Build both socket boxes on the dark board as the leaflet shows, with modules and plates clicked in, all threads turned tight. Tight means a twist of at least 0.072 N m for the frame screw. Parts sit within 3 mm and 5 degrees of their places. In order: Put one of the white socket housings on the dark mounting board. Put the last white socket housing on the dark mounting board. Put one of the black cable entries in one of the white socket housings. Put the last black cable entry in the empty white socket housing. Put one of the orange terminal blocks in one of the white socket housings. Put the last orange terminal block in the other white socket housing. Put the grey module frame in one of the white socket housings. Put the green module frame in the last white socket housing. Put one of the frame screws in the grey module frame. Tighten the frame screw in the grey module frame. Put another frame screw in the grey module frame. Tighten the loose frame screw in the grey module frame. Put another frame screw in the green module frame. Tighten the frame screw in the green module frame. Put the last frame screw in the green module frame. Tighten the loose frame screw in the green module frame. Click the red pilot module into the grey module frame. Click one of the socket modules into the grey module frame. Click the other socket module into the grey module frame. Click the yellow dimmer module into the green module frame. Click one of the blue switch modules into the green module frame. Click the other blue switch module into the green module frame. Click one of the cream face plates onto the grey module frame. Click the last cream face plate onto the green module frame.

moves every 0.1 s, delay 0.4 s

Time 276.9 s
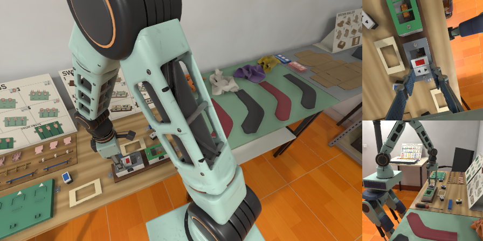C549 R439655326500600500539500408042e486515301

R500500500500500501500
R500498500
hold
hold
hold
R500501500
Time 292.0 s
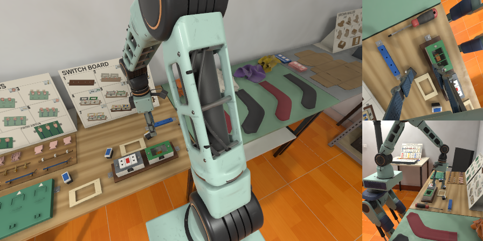C549 R469641360512599488518486403056e499516313

R490503512498527480500
R490508511498526480500
R491522511499523480500
R492537510500519482500
R495541506501512487500
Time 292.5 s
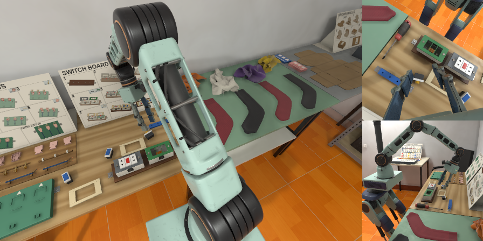C549 R463641367530589467459480411056e483534326

R498535502501506494500
R499522501
R500509501
hold
hold
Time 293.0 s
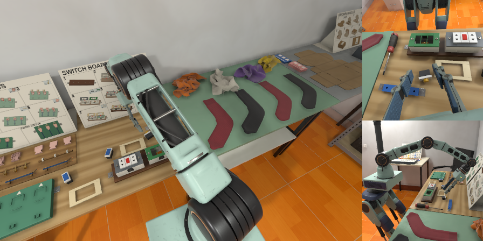C550 R459654372542577452425499434056e471564337

R500505500
R500510500
R500512500
R500511500
hold
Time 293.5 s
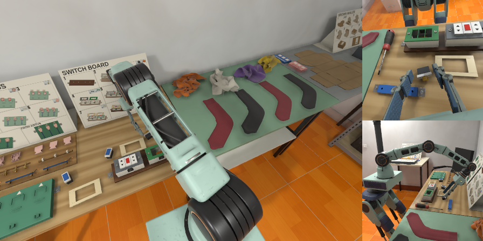C549 R459660372542576451424501435056e470569338

R500502500
hold
R500500500500500500460
R500500500500500500460
R500500500500500500460
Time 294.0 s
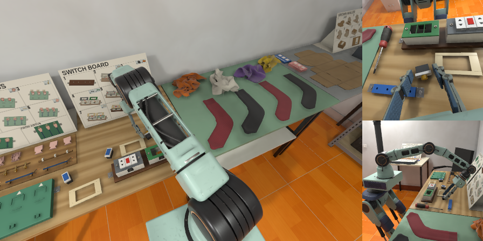C549 R459665372542576451424500435056e470572339

R500500500500500500460
R500500500500500500490
R500500500500500500490
R500498500500500500490
R499489501501500501500
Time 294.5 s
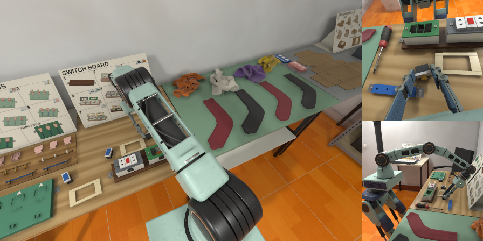C549 R459665372542577451424500435043e470572339

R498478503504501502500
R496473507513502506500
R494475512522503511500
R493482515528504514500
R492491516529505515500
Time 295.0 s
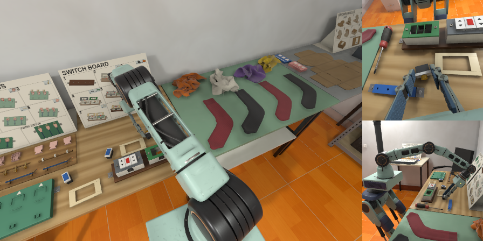C549 R459663372542577452424500435042e470570338

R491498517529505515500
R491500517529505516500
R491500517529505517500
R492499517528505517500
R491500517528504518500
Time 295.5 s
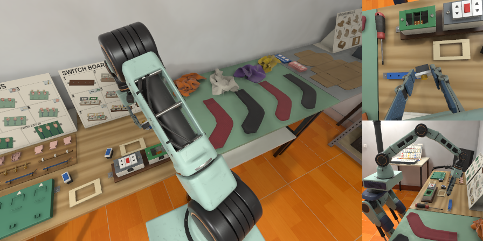C549 R455653379522596485419510442044e476538325

R490502517527504519500
R491509517526504520500
R492516515524503518500e477521509
R495522511517502512500e477527515
R498523505509502506500e482525515
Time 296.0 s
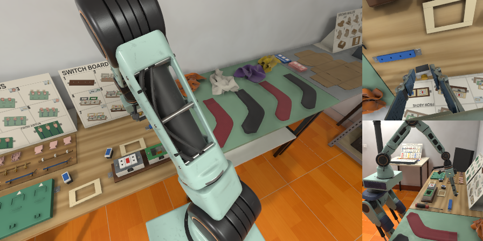C549 R450653389489591541410509457042e480522308

R500516502e490515510
hold
R500501500500499500500
hold
R500501500500500500500
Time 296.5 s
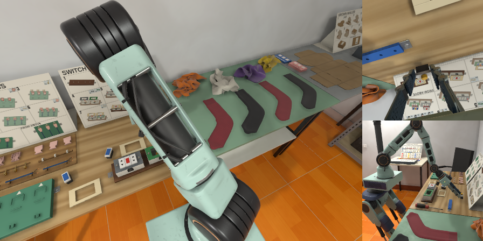C549 R447661394474570566407500463042e471531312

hold
R500500500499500500500
R500501499495500498500
R500502498490500496500
R500503499492500496500
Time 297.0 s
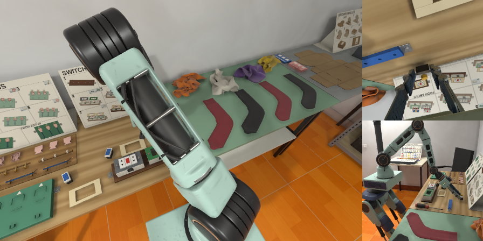C549 R447663394473569567407500462042e471533314

R501504500
R500505499
R500504499
hold
R500501500
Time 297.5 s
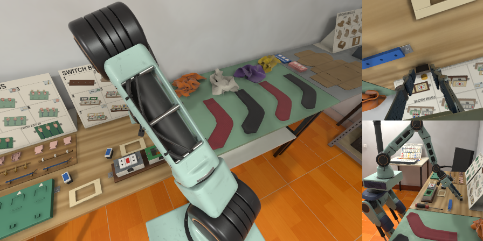C549 R448663394476577560407500463042e473531314

hold
hold
R500501500500500500510
R500501500500500500509
hold
hold
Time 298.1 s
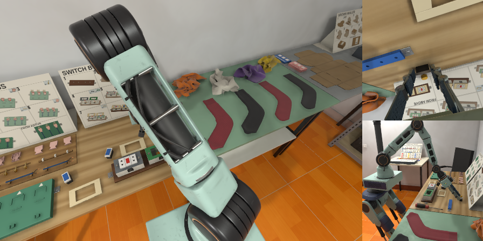C549 R448665394476577560407501462042e473532315

R500494500500500500504
R500485500
R499477502495500498500
R498475504487500495500
R497480507480500492500
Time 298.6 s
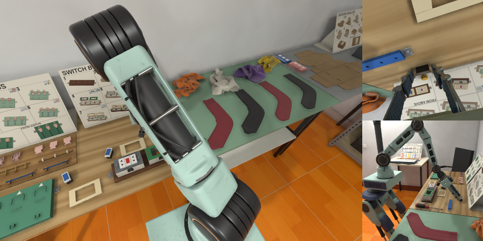C549 R448664393476577560407501462052e473531314

R498489509475500490500
R497496510472500489500
R497501510472500489500
R497504507476500490500
R498508504483500493500
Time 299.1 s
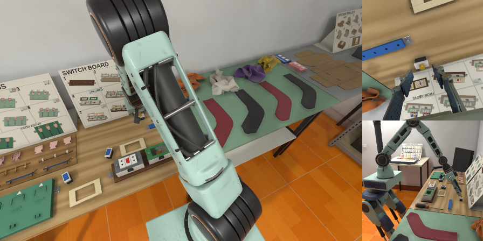C549 R447655396484589542407501462056e482525314

R499508501490500497500
hold
R500501500500500500500
hold
hold
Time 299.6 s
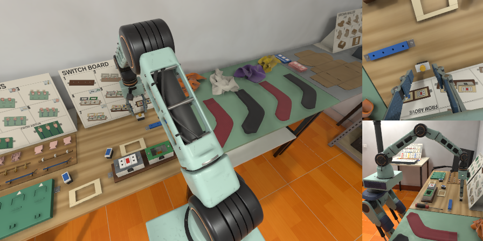C549 R446656399500600501407501462056e483540331

R500506501
R500511500
R500514500
R500513500
R500508500
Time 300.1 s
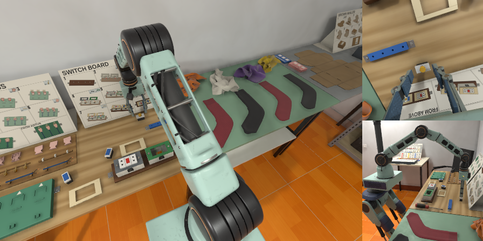C549 R445657399501600500407501462056e483543333

R499502500500500500460
R500500500500500500460
R500500500500500500460
R500500500500500500460
R500500500500500500490
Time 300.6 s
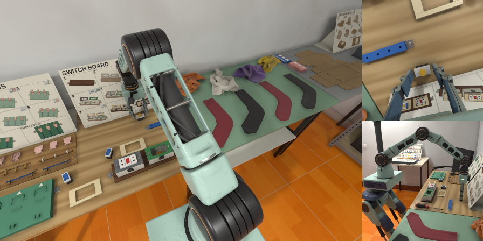C549 R445662399501600500407501462054e482546335

R500500500500500500490
R500498500500500500490
R500489500
R501478498500498500500
R505465491500492500500
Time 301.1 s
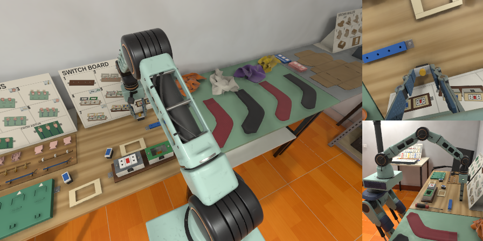C549 R445662399501600500407501462042e482546335

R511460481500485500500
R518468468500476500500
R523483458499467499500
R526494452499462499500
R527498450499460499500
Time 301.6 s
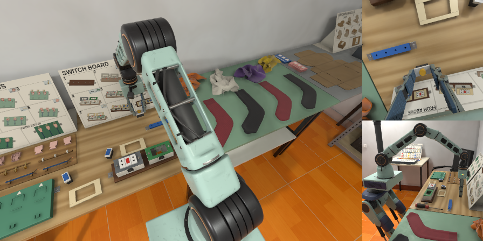C550 R447651396500600500411500455042e484540331

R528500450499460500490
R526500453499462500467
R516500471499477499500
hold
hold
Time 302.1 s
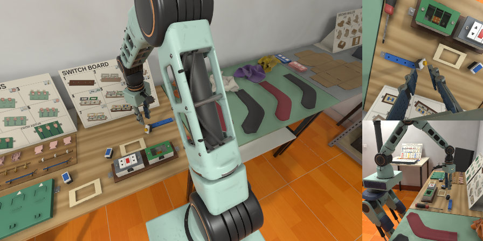C549 R460644373500600501456501410033e497520318

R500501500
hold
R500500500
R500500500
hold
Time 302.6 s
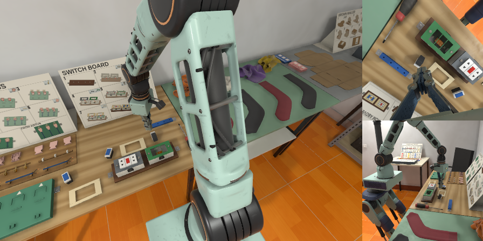C549 R465644363500600500483501401000e504514311

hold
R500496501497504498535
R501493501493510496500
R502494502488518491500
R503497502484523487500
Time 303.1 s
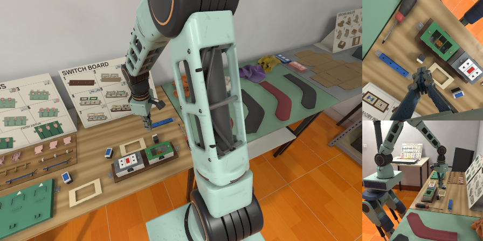C549 R465644362500600500483500402000e504514311

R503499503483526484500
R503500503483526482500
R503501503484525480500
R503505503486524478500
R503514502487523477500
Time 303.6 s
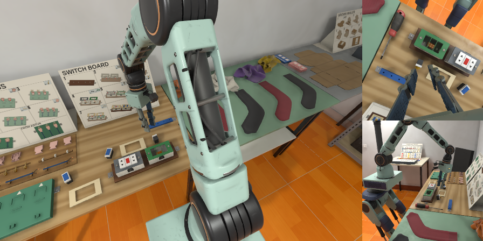C549 R466642363512597479455487412035e499520318

R503523502489520477500
R502529501492513484500
R501529500496506492500
R501518500
hold
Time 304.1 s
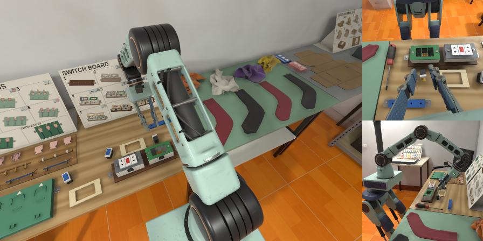C549 R468646365531576443415496448035e484550338

R500500500501500500500
hold
R500501500
R500506500
R500511500500501500500
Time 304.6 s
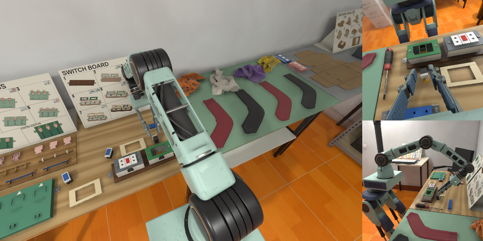C549 R468654365533572439412500453035e481560342

R500514500
R501514500
R501514499
R500514500
R499513500
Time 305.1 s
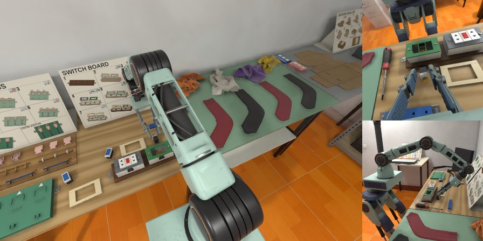C549 R468657365533572439412501453035e481561342

R500513500
R500508500
hold
hold
R500500500500500500465
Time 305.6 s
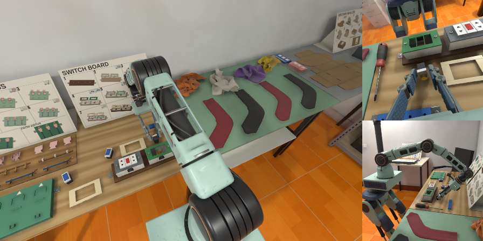C549 R468665365533572438412501453035e480566344

hold
hold
hold
hold
hold
hold
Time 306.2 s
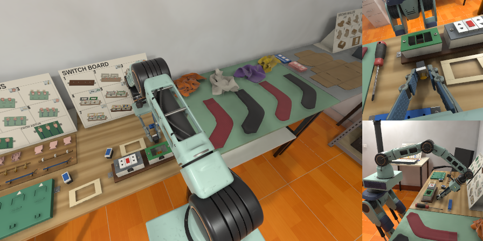C549 R468666365533572439412501453023e480567344

hold
R500491500504499504500
R500484501508498509500
R500484501515496516500
R500491502520495521500
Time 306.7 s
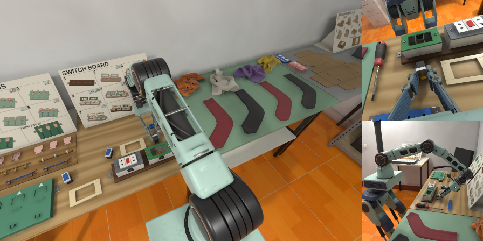C549 R468666365533572439412501453022e480567344

R500495502523494524500
R500498502524493524500
R500500502524493523500
R500500502525493522500
R500500502526492521500
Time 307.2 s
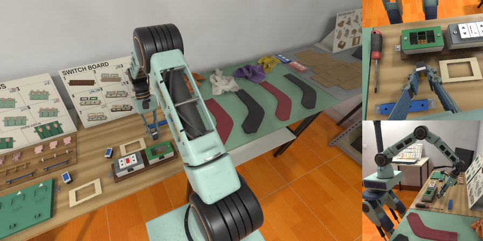C549 R468661366515591461416491446022e488544336

R500500502526493520500
R501501502525494518500
R502502502523494515500
R500502502519495513500
R498504502515497511500
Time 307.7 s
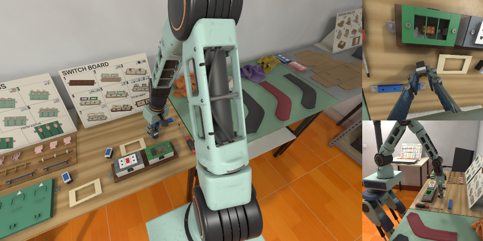C549 R468661366477597506430488429022e509521322

R498505502509498507500
R499504501504499503500
hold
hold
hold
